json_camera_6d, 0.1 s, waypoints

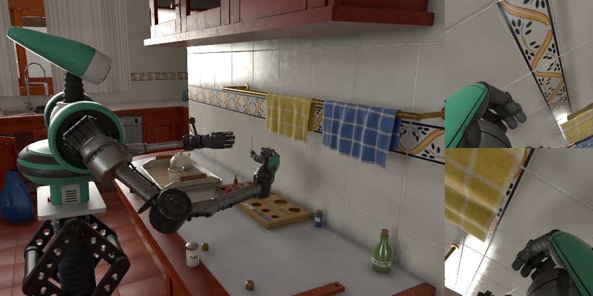R 132 15 1356, -46 -39 80, 88 -12 45, 32, tips 15 23 125, 21 70 125, 4 70 125, -13 71 121, -28 73 109. L 15 -51 1585, 40 0 -92, -91 11 -40, 31, tips 15 -24 125, 21 -70 125, 4 -70 125, -13 -70 122, -27 -73 109. Base. Camera 591, -1 -97 -23
{"right": {"position": [0.132, 0.015, 1.356], "rotation": [0.084, -0.912, -0.401, 0.885, -0.117, 0.452], "gripper": 0.032, "thumb": [0.015, 0.023, 0.125], "index": [0.021, 0.070, 0.125], "middle": [0.004, 0.070, 0.125], "ring": [-0.013, 0.071, 0.121], "little": [-0.028, 0.073, 0.109]}, "left": {"position": [0.015, -0.051, 1.585], "rotation": [-0.105, -0.994, -0.042, -0.911, 0.113, -0.396], "gripper": 0.031, "thumb": [0.015, -0.024, 0.125], "index": [0.021, -0.070, 0.125], "middle": [0.004, -0.070, 0.125], "ring": [-0.013, -0.070, 0.122], "little": [-0.027, -0.073, 0.109]}, "base": [0.000, 0.000, 0.000]}

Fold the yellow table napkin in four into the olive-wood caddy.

{"right": {"position": [0.132, 0.016, 1.356], "rotation": [0.079, -0.914, -0.398, 0.883, -0.121, 0.454], "gripper": 0.032, "thumb": [0.015, 0.024, 0.125], "index": [0.021, 0.070, 0.125], "middle": [0.004, 0.069, 0.125], "ring": [-0.013, 0.071, 0.121], "little": [-0.028, 0.072, 0.109]}, "left": {"position": [0.015, -0.051, 1.584], "rotation": [-0.103, -0.994, -0.045, -0.912, 0.112, -0.393], "gripper": 0.031, "thumb": [0.015, -0.024, 0.125], "index": [0.021, -0.069, 0.125], "middle": [0.004, -0.069, 0.125], "ring": [-0.013, -0.070, 0.122], "little": [-0.027, -0.072, 0.109]}, "base": [0.000, -0.120, -0.004]}
